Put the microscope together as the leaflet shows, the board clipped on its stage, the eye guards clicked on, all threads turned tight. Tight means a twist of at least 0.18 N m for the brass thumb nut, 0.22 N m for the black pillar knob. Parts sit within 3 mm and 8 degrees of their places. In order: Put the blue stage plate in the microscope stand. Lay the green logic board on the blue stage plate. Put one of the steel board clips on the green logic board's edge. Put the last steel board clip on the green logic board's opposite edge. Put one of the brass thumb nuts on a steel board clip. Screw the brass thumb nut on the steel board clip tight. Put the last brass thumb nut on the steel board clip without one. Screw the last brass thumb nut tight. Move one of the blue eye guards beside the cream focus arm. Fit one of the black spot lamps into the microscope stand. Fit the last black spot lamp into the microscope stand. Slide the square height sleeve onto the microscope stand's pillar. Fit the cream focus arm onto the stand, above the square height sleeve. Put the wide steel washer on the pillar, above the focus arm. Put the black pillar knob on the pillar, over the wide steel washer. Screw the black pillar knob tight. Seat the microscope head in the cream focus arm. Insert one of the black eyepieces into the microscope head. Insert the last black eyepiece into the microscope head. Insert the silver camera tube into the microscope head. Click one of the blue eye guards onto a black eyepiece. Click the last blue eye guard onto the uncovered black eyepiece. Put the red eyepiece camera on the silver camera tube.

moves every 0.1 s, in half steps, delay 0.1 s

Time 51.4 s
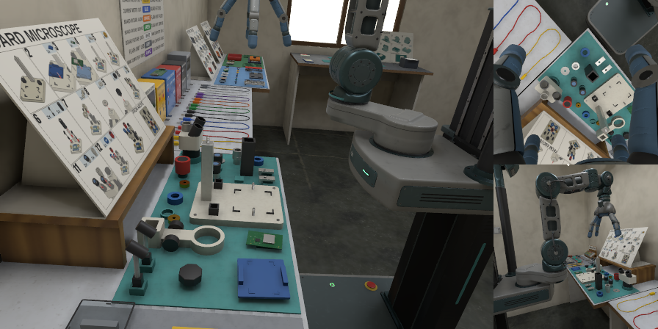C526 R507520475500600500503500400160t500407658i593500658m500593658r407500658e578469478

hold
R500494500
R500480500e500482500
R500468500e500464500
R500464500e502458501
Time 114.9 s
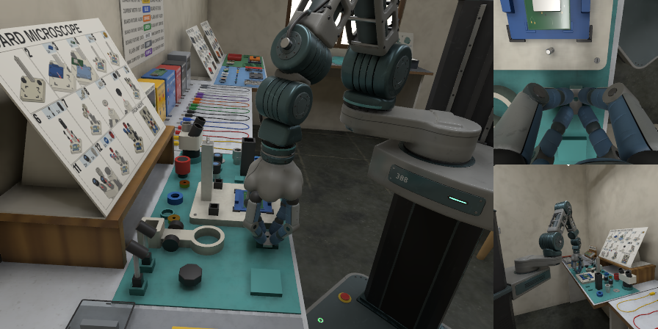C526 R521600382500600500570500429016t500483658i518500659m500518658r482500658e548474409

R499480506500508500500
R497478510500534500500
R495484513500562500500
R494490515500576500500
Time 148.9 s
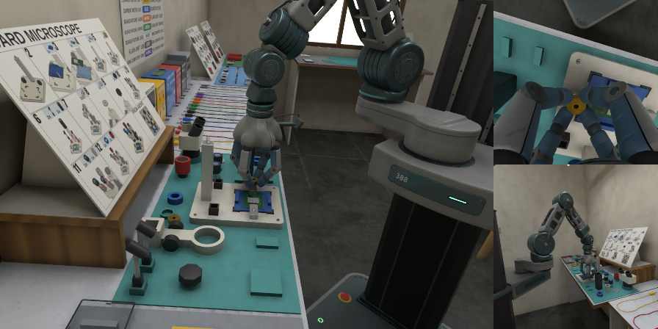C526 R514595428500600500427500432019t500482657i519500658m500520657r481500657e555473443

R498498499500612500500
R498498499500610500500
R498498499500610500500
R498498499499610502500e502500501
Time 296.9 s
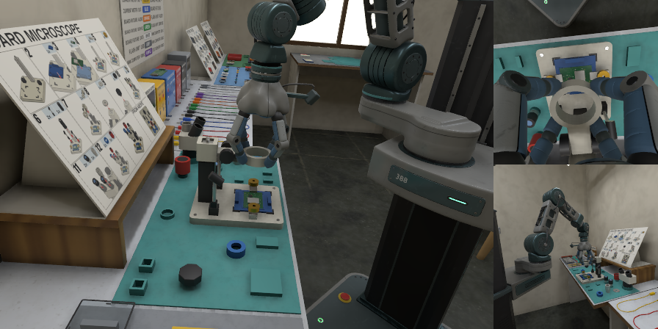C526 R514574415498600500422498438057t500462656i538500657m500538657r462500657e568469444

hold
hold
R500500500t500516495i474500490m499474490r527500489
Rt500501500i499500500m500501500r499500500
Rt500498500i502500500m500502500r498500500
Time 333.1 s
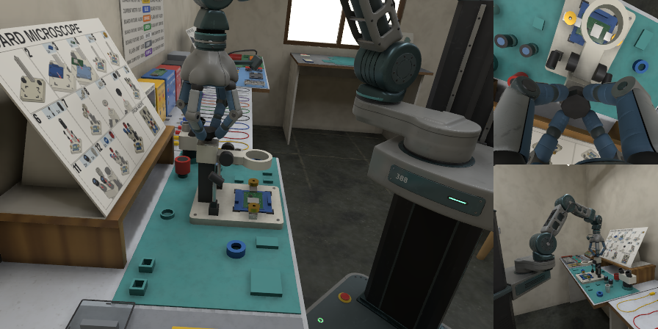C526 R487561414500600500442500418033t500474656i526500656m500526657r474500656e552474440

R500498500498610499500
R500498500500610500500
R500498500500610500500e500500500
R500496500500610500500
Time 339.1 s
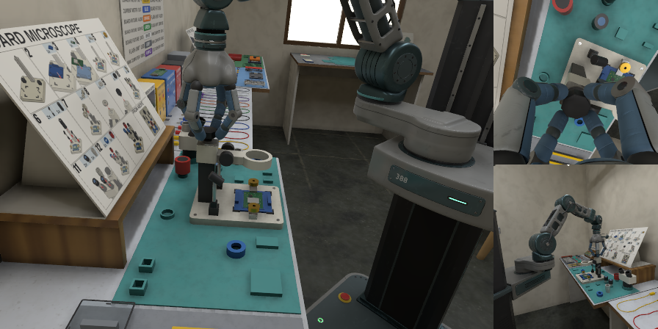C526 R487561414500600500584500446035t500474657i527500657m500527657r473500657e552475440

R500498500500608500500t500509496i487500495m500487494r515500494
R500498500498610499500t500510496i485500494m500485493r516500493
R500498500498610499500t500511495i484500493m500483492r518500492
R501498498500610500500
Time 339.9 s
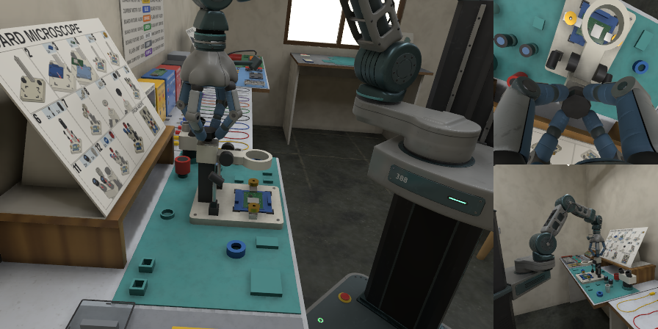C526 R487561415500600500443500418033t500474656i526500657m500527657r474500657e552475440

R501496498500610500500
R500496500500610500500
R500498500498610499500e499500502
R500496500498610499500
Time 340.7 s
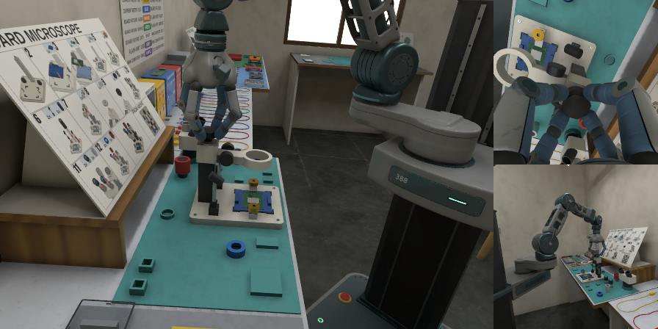C526 R487561414500600500421500561033t500474657i526500657m500527657r474500657e551473439

R500496500500610500500
R500496500500610500500
R500496500500612500500
R500496500499610502500e501500503
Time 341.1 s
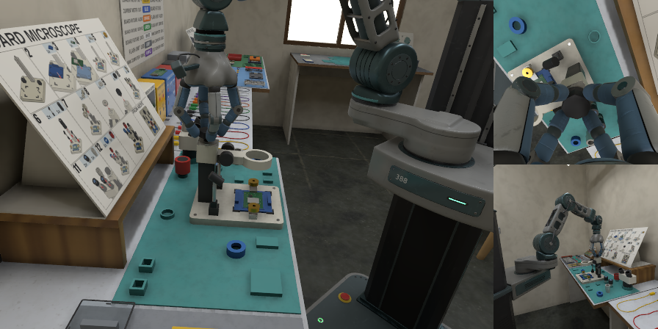C526 R487561414500600500491500600033t500474657i526500657m500527657r474500657e551472438

R500496500500610500500
R500496500500610500500
R500496500500610500500
R500496500500602500500
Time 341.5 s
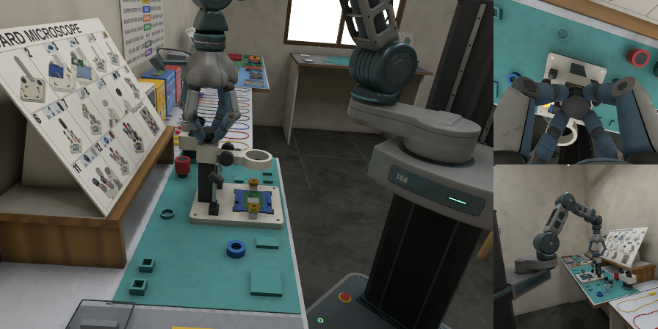C526 R487561414500600500566500576033t500474657i526500657m500527657r474500657e551472438

R500496500500566500500
hold
Rt500508496i487499494m499486494r515499493
R502496501500500500500t500507498i490499496m499489496r512499495
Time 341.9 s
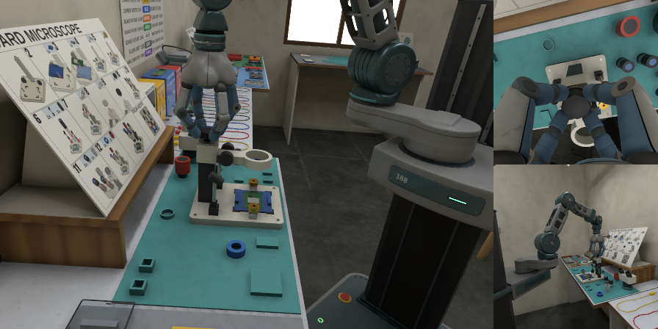C526 R487561414500600500585500553034t500474657i527500657m500527657r474500657e551471438

Ri490499496m499489496r512499495
Ri489499496r512499495
Rt500507497i489499496m499489495r513499495
hold
R502496501
R502494501
hold
Rt500509496i487499494m499487494r515499493
Rt500510496i485499494m499485494r516499493
Rt500511495i484499492m499484492r518499491
R502494501500498500500t500505498i492499497m500492497r509499497
R502494501500494500500t500499500i501500500m500501500r499500500
R502494501500484500500t500498500i502500500m500502500r498500500
R502496501500472500500t500496500i504500500m500504500r496500500
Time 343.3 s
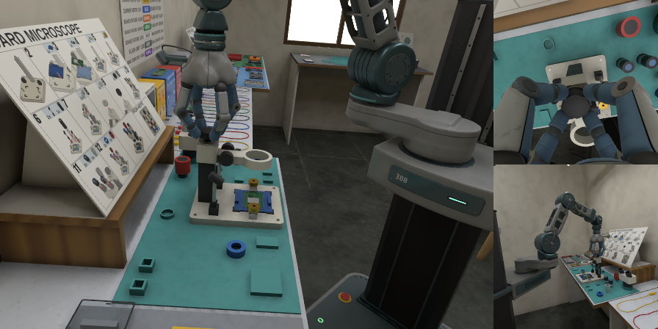C526 R487560414500600499581500558037t500472657i528500657m500528657r472500658e551471438

R502500501500450500500t500494500i506500500m500506500r494500500
R500502500499420502500t500494500
R500502500499398502500t500497500e501506505
R500500500500392500500
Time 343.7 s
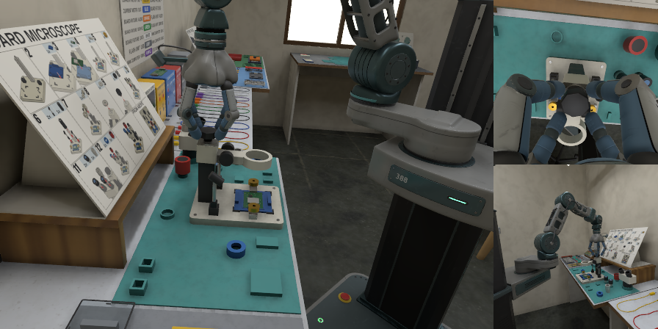C526 R488561415500600499540501592049t500466657i534500657m500533657r467500658e552471439

R501500498502392501500
R501500498502392501500
R500500500500390500500e501508505
R499500502500390500500
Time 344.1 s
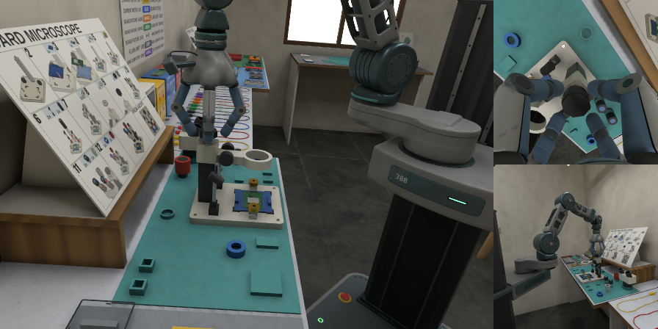C526 R488560414500600500472500596049t500466657i534500657m500534657r466500658e552472439

R500500500500392500500
R501500498500392500500
R500500500500392500500
R500500500500392500500
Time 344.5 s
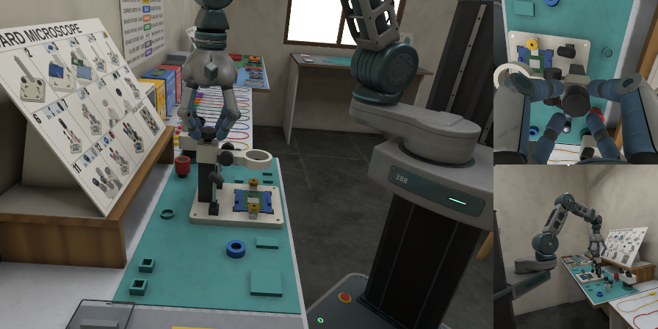C526 R488561415500600500411500546049t500466657i534500657m500534657r466500658e552473439

R500500500500392500500e500508504
R500500500500392500500
R500500500500392500500
R499500497500392500500
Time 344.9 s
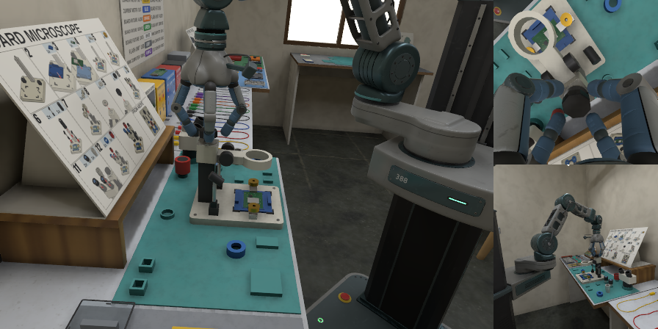C526 R488560415500600499405500468049t500466657i534500657m500534657r466500658e552474440

R501500498502392501500
R501498503501392503500e502506504
R500500500499390502500
R500500500500390500500
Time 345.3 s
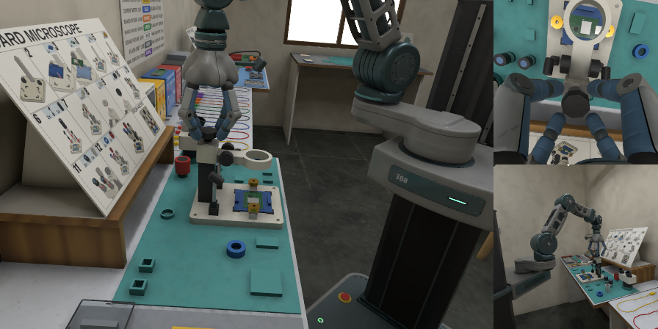C526 R488560415500600499466499406049t500466657i534500657m500534657r466500658e552475441

R500500500500392500500
R500500500500392500500
R502500501502392501500
R500500500502392501500e503506499
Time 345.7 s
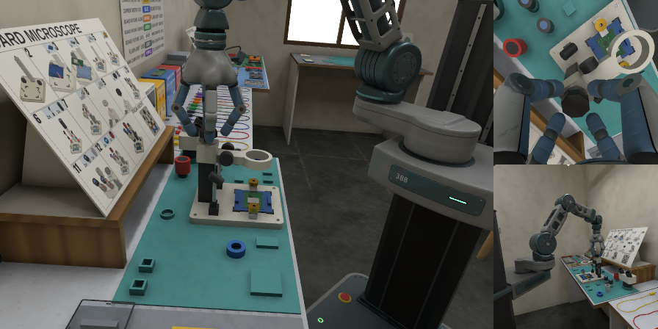C526 R488561415500600499544499410049t500466657i534500657m500534657r466500658e552475440

R501500498500392500500
R500500500499392502500
R498498499499416502500
R500500500500458500500
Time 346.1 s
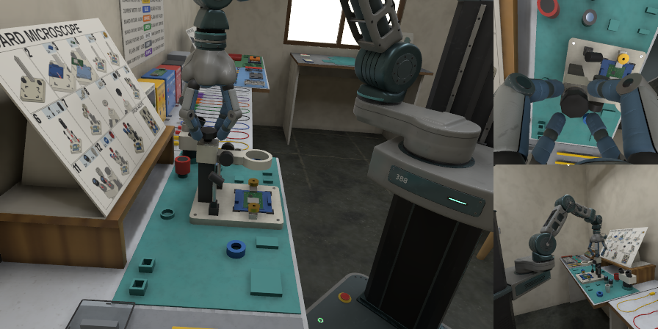C526 R488561415500600499591500458049t500466657i534500657m500534657r466500658e552475441

R500500500
hold
hold
hold
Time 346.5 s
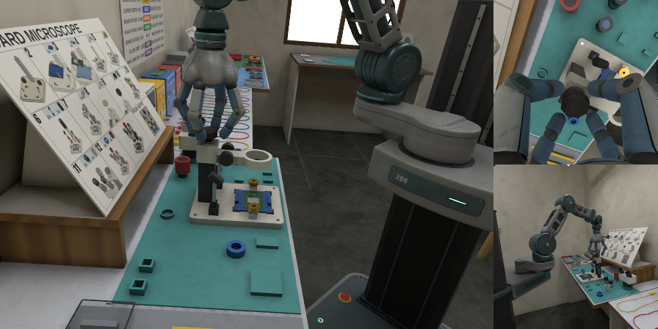C526 R488561415500600499595500468049t500466657i534500657m500534657r466500658e552475441

hold
R498502499
hold
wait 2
R500500500500502500500t500505500i494500500m500494500r506500500
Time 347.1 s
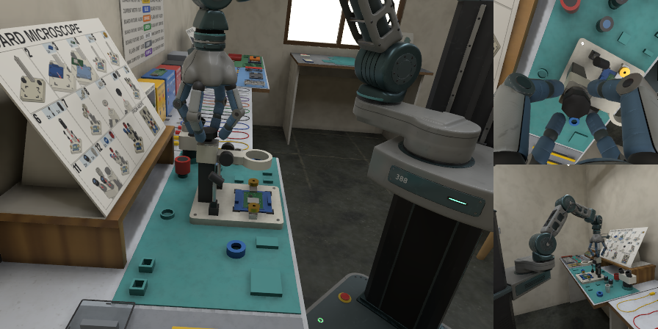C526 R487561414500600499595500468049t500466657i534500657m500534657r466500658e552476441

R500500500500506500500t500511500i488500500m500488500r512500500
R500500500500514500500t500509500i492500500m500492500r508500500
R500500500500528500500t500503499i494500498m500494498r506500498
R500500500500560500500t500506496i489500494m500489494r512500494e501506503
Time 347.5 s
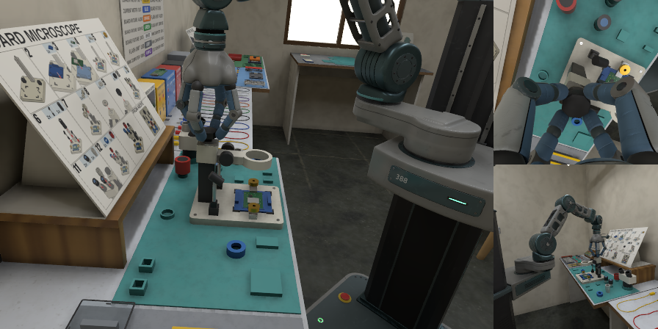C526 R487561414500600499588500452035t500473657i527500658m500527658r473500658e552475440

R500500500500590500500t500510494i482500491m500482491r519500490
R500500500500606500500i483500492r517500492
R500498500500610500500t500509496r517500492
R500498500500610500500
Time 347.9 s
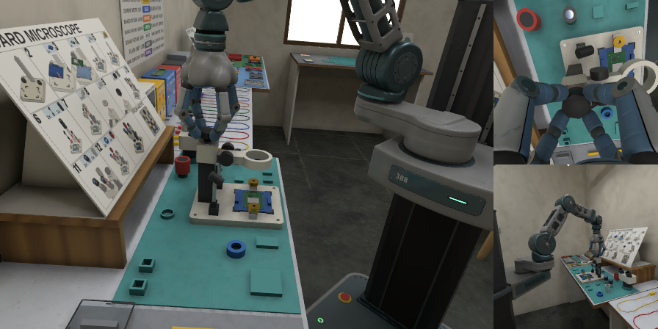C526 R487561414500600499539500408033t500474656i526500657m500526657r474500657e552475441

R500498500501610498500
R500498500501610498500e498504499
R500498500500610500500
R500498500500610500500
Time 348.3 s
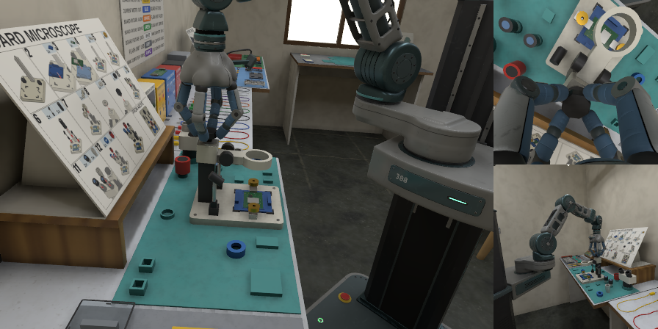C526 R487561415499600500451499413033t500474656i526500657m500526657r474500657e552475440

R500498500498610499500
R500498500500610500500
R500498500500610500500
R500498500498610499500
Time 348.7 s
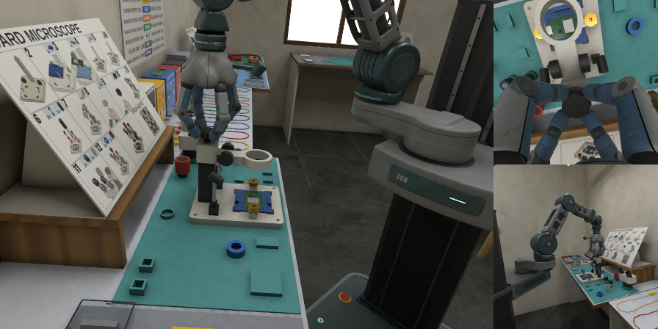C526 R487561415500600500403499475033t500474656i526500657m500526657r474500657e552474440

R500498500498608499500e499502502
R500496500500610500500
R500496500500610500500
R500498500498610499500
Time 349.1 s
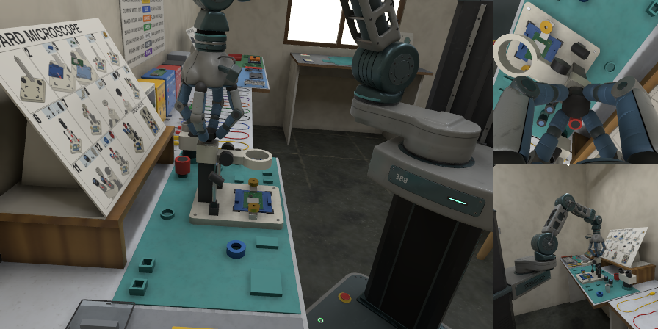C526 R487561414500600500415500553033t500474656i526500657m500526657r474500657e552473439

R500496500498610499500
R500496500500610500500e500500500
R500496500500610500500
R500496500500610500500
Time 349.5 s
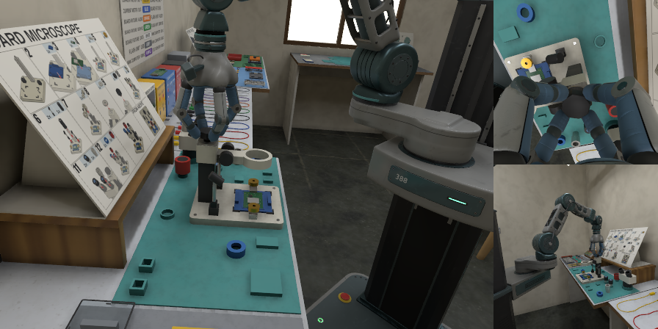C526 R487561414500600500470500595033t500474656i526500657m500526657r474500657e551473439

R500496500498610499500
R500496500500610500500
R500496500500608500500
R500496500500608500500e502500501
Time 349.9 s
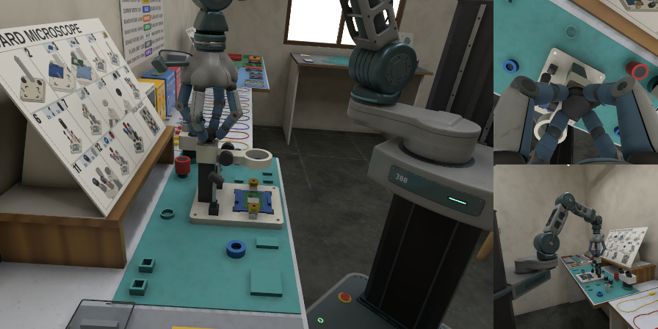C526 R487561414500600500548500588033t500474656i526500657m500526657r474500657e551472438

R500496500500602500500
R500496500499566502500
hold
R500496500500504500500
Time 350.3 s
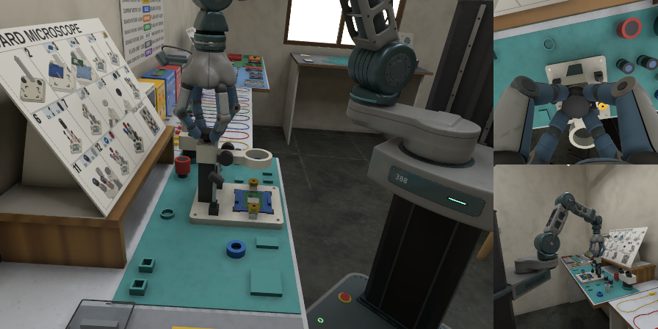C526 R487561414500600499584501554033t500474656i526500657m500526657r474500657e551471438

hold
hold
R500496500499494502500t500506498i487500495m500488495r513500495
R500498500499488502500t500502499i496500498m500496498r504500498
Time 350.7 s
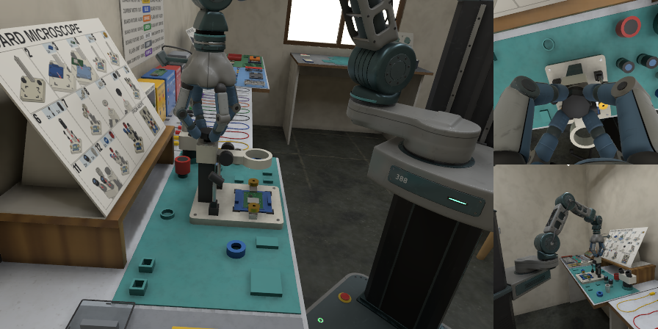C526 R487561414500600500583500555033t500474656i526500657m500526657r474500657e551472438

R500498500500478500500t500499500i501500500m500501500r499500500
R500498500500464500500t500497500i503500500m500503500r497500500
R500498500500434500500t500496500i504500500m500504500r496500500
R502500501500406500500
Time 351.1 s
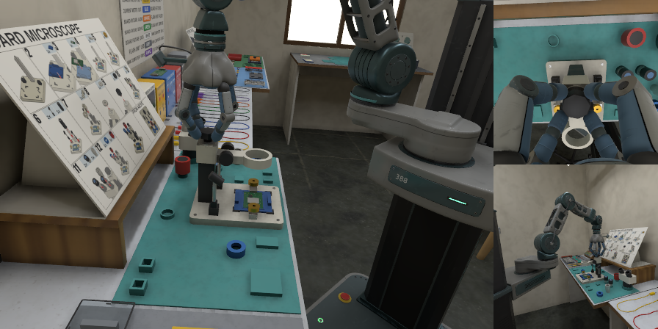C526 R487561414500600499564501577040t500471656i529500657m500530657r471500657e551472438

R500502500500392500500i503500500m500503500r496500500
R500502500500388500500t500498501i503500500e501506505
R500500500500388500500t500498501m500502500r497500500
R502500501500390500500t500498501
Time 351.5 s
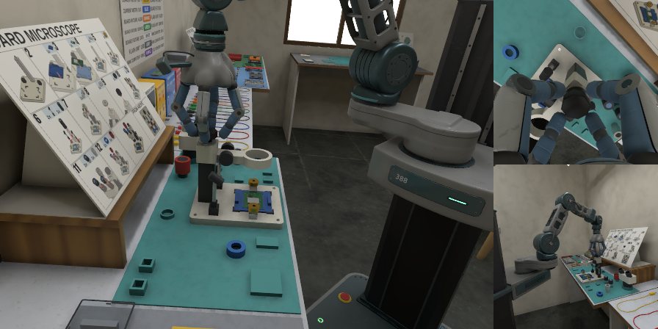C526 R487561415500600499488501599046t500468657i533500657m500532657r467500657e551473439

R500500500499390502500t500498500
R500500500499390502500m500501500
R500498500500390500500t500499500e501508505
R501500498502390501500
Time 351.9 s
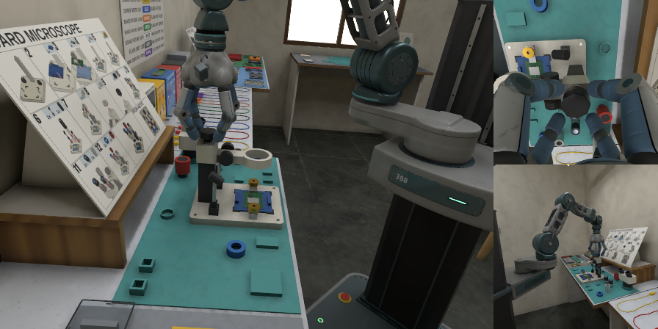C526 R487561414500600499414500551049t500466657i533500657m500534657r466500657e551473440

R500500500502390501500
R500500500500390500500
R500500500500390500500
R500500500500398500500
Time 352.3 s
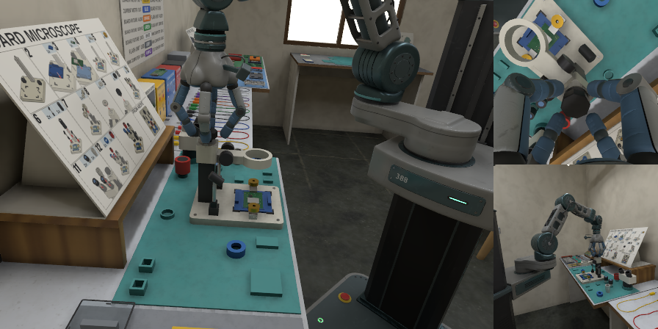C526 R487561414500600499404500473049t500466657i533500657m500534657r466500657e551474440

R500500500500434500500
R500500500
Re502506504
hold
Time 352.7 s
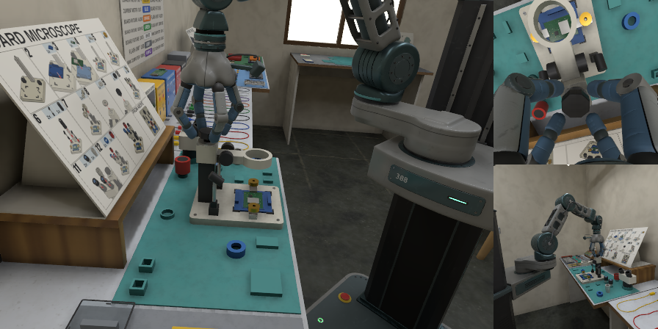C526 R487561414500600499411500455049t500466657i533500657m500534657r466500657e551474440

hold
R498500499500502500500t500504500i496500500m500496500r505500500
R500500500500506500500
R500500500500514500500t500505500i496500500r505500500
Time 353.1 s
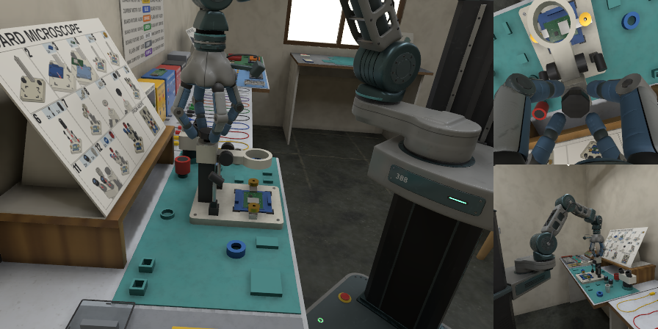C526 R487561414500600499410500456044t500469657i531500657m500531657r469500657e551474440

R500500500500528500500t500505500i496500500m500496500r505500500
R500500500500558500500t500505500i496500500m500496500r505500500
R500498500500588500500t500505500i496500500m500496500r505500500
R501500498500602500500t500499500i501500500m500499500r500500499
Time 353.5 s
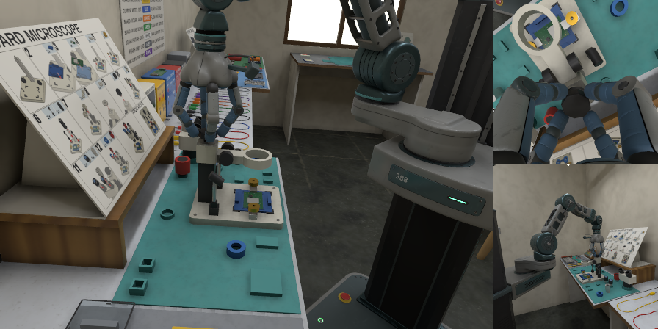C526 R487561415500600499400500496036t500473658i528500658m500528657r473500658e551474440

R498500499500604500500t500511495i483500493m500483493r518500492
R500500500500604500500t500523487i466500480m500467481r535500479e500502500
R500500500500604500500t500531481i456500469m500457469r545500468
R500498500500604500500m500458470
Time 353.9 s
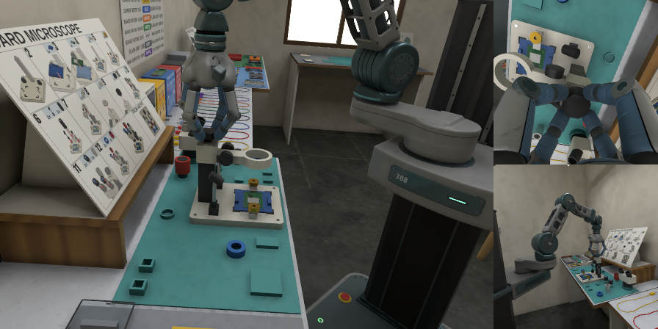C526 R487561414500600500431500573032t500475656i526500657m500526656r475500657e551473439

R500498500498606499500
R500498500498606499500t500529483
R500498500500606500500t500527485i460500473m500461474r541500472
R500498500500606500500t500525486i463500476m500464476r538500475e502500501
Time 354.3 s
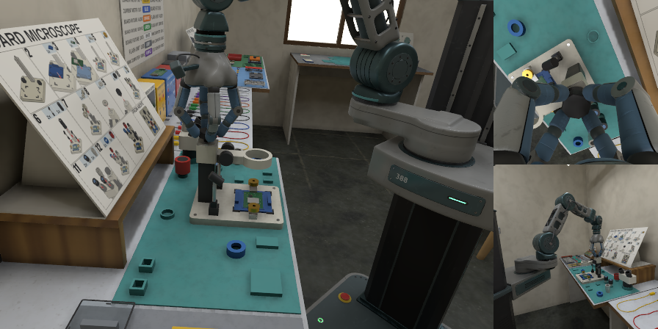C526 R487561414500600500492500600032t500475656i526500657m500526656r475500657e551472438

R500498500500600500500t500526485i461500474m500462475r540500473
R500498500500576500500t500529483i458500470m500458471r544500469
R500498500500550500500
R500498500499526502500m500458470
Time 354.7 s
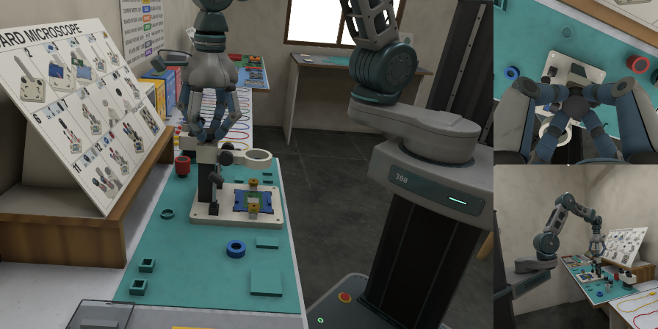C526 R487561414500600500546500589032t500475656i526500656m500525656r475500657e551472438

hold
R500498500500504500500
hold
Rt500522488i466500479m500467479r535500478
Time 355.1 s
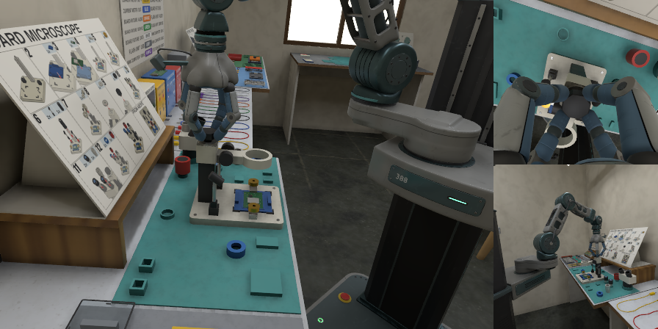C526 R487561414500600500549500587032t500475656i526500657m500526656r475500657e551472438

Rt500508497i488500495m500488495r513500495
Rt500499500i501500500m500501500r499500500
Rt500497500i503500500m500503500r497500500
R500498500t500495500i505500500m500505500r495500500
Rt500490500i509500500m500509500r490500499
Rt500492501r491500500
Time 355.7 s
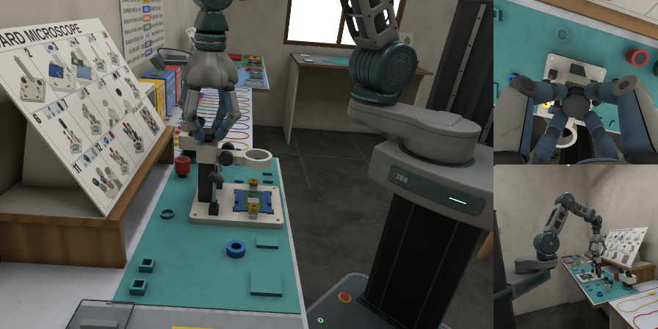C526 R487561414500600500550500587045t500468657i532500657m500532657r469500657e551472438

Rr494500500
hold
hold
R500496500
R499480502
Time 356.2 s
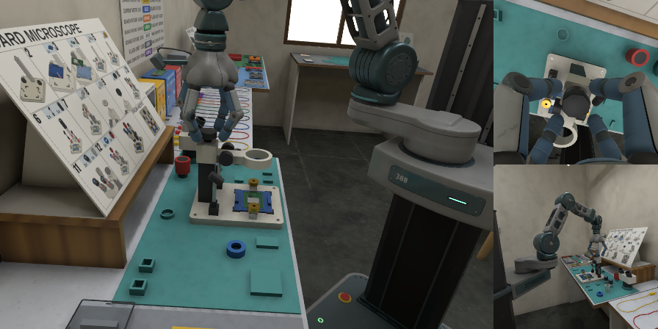C526 R487561414500600500550500586055t500463657i537500657m500537657r463500657e551472438

R498462508500498500500
R489462535500492500500
R475472566500486500500
R467492592500482500500
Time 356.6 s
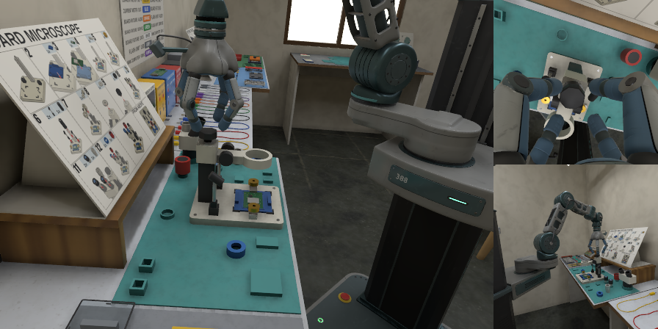C526 R486554419499600500547500588055t500463658i537500657m500537657r463500657e552471441

R465510600500480500500
R465518600500480500500e476524541
R465522600500478500500
R465524600500478500500
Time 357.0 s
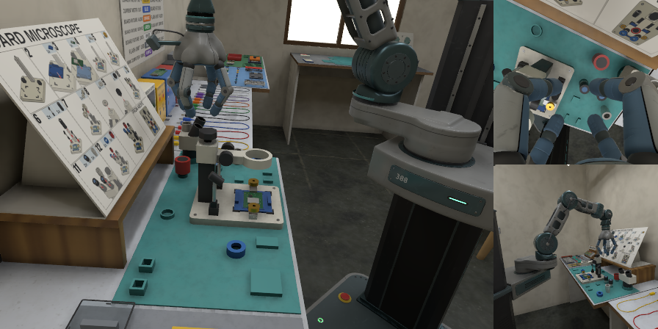C526 R478556440500600499533501594055t500463658i537500657m500537657r463500657e547475450

R465524600502478501500
R464526597502480501500
R468528595502480501500
R470530582502484501500
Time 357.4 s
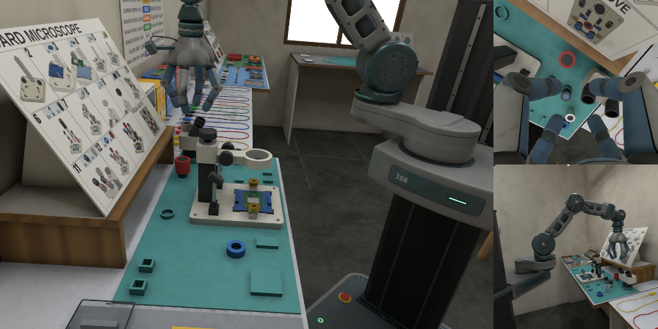C526 R471562462501600499518500598055t500463658i537500657m500537657r463500657e540482458

R476530565501488503500
R485530538e485528521
R494528515502498501500
R499518502
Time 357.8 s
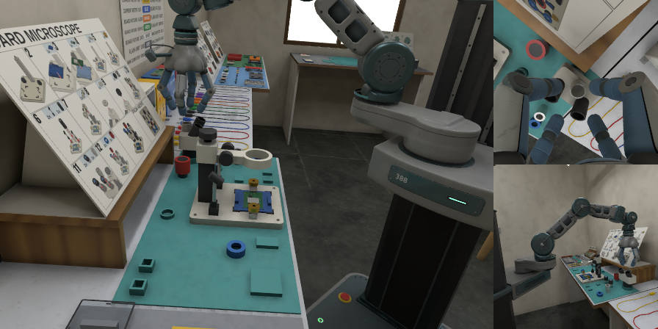C526 R467568473500600500510500599055t500463658i537500657m500537657r463500657e536488462

hold
hold
hold
Rt500505500i496500500m500496500r504500500
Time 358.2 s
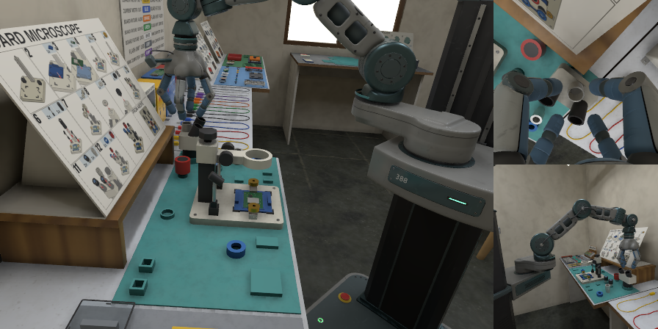C526 R467570473500600500510500599055t500463658i537500657m500537657r463500657e536488462

hold
Rt500505500r504500500
Rt500505500i496500500m500496500r504500500
Ri496500500r504500500
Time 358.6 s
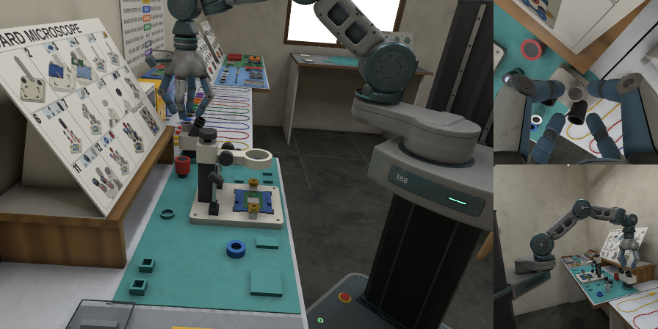C526 R467570473500600500510500599046t500469658i533500657m500533657r467500657e536488462

Rt500502500m500496500r504500500
Rt500503499i497500499m500497499r504500499
Rt500509497i489500496m500488496r512500496
R500508500t500502499i497500499m500497499r503500499
